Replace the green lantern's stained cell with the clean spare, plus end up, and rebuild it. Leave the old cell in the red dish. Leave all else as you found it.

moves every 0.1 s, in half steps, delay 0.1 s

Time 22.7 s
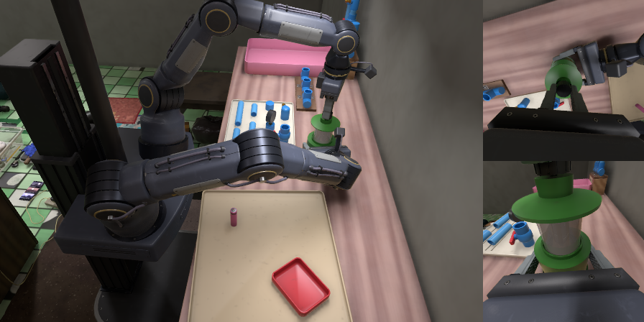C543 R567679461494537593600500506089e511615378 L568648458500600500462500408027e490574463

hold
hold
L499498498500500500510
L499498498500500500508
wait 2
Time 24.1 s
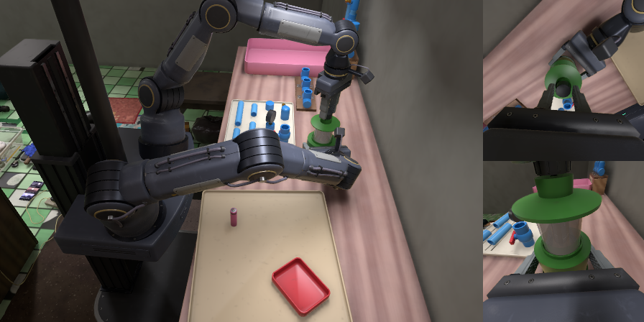C543 R567679461494537593600500506089e511615378 L568648458500600500421500438035e491574467

L497498499500616500500
L497498499500618500500
L498498501500618500500
L498500501500614500500
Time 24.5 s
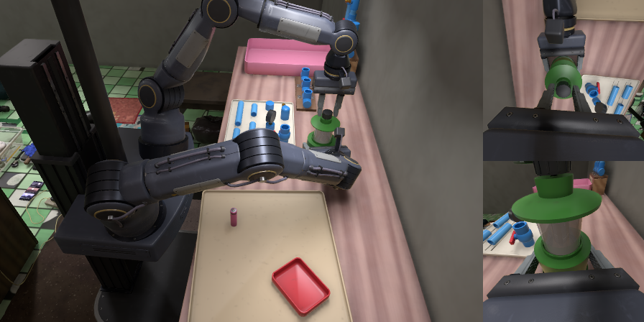C543 R567679461494537593600500506089e511615378 L568648458500600500402500518035e492574473

L497500499500616500500
L497498499500618500500
L498498501500618500500
L500498500500616500500
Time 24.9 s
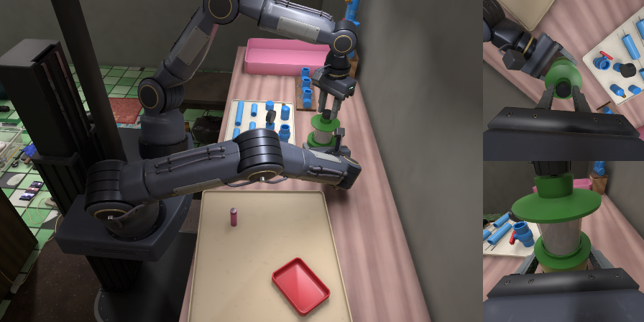C543 R567679461494537593600500506089e511615378 L567648458500600500446500584035e493574478

L499498498500616500500
L497498499500618500500
L497500499500616500500
L497500499500616500500
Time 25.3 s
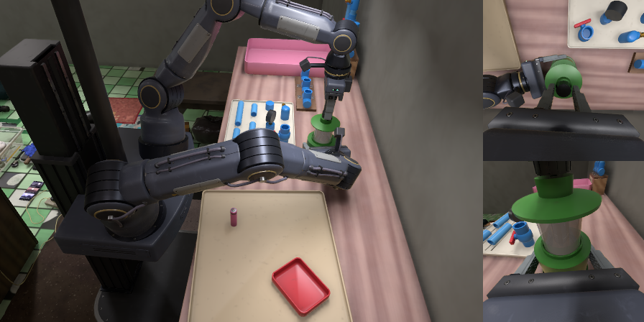C543 R567679461494537593600500506089e511615378 L568647458500600500527500596035e494576483

L497500499500618500500
L498498501500618500500
L497498499500616500500
L499498498499618498500
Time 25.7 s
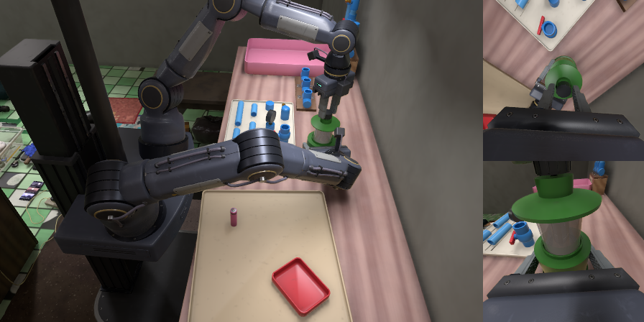C543 R567679461494537593600500506089e511615378 L567648458500600500589500546035e495577487

L499500498499618498500
L498500501502614499500
L497500499502614499500
L497498499500616500500
